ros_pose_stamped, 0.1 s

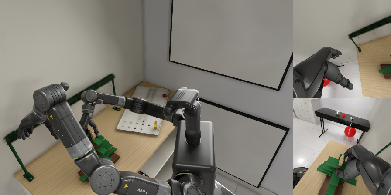R 540 -24 233, -40 16 -90, 38 92 0, 23, tips 15 21 124, 15 73 126, 6 44 74, -10 40 65, -22 39 59. L 594 203 479, 0 0 -100, -100 0 0, 96, tips 15 12 123, 21 -106 124, 4 -106 125, -13 -107 122, -28 -104 102. Base. Camera 90 654 1031, 18 -79 -58, -98 -21 -2
right_pose: {position: {x: 0.5395, y: -0.0238, z: 0.2335}, orientation: {x: -0.190, y: -0.956, z: -0.042, w: 0.218}}
right_gripper: {position: 0.0227}
right_thumb: {thumb_x: 0.0148, thumb_y: 0.0207, thumb_z: 0.1243}
right_index: {index_x: 0.0149, index_y: 0.0733, index_z: 0.1256}
right_middle: {middle_x: 0.0064, middle_y: 0.0436, middle_z: 0.0740}
right_ring: {ring_x: -0.0100, ring_y: 0.0401, ring_z: 0.0655}
right_little: {little_x: -0.0216, little_y: 0.0387, little_z: 0.0593}
left_pose: {position: {x: 0.5944, y: 0.2030, z: 0.4785}, orientation: {x: 0.707, y: -0.707, z: -0.002, w: 0.001}}
left_gripper: {position: 0.0960}
left_thumb: {thumb_x: 0.0151, thumb_y: 0.0120, thumb_z: 0.1231}
left_index: {index_x: 0.0211, index_y: -0.1056, index_z: 0.1242}
left_middle: {middle_x: 0.0040, middle_y: -0.1062, middle_z: 0.1253}
left_ring: {ring_x: -0.0125, ring_y: -0.1069, ring_z: 0.1215}
left_little: {little_x: -0.0281, little_y: -0.1044, little_z: 0.1022}
base: {forward: 0.0000, left: 0.0000, turn_left: 0.000}

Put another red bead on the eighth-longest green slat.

right_pose: {position: {x: 0.5571, y: -0.0384, z: 0.2537}, orientation: {x: -0.190, y: -0.956, z: -0.041, w: 0.218}}
right_gripper: {position: 0.0224}
right_thumb: {thumb_x: 0.0149, thumb_y: 0.0208, thumb_z: 0.1243}
right_index: {index_x: 0.0149, index_y: 0.0731, index_z: 0.1256}
right_middle: {middle_x: 0.0064, middle_y: 0.0431, middle_z: 0.0743}
right_ring: {ring_x: -0.0101, ring_y: 0.0402, ring_z: 0.0657}
right_little: {little_x: -0.0213, little_y: 0.0387, little_z: 0.0593}
left_pose: {position: {x: 0.5943, y: 0.2032, z: 0.4786}, orientation: {x: 0.707, y: -0.707, z: -0.002, w: 0.001}}
base: {forward: -0.0001, left: 0.0000, turn_left: 0.000}
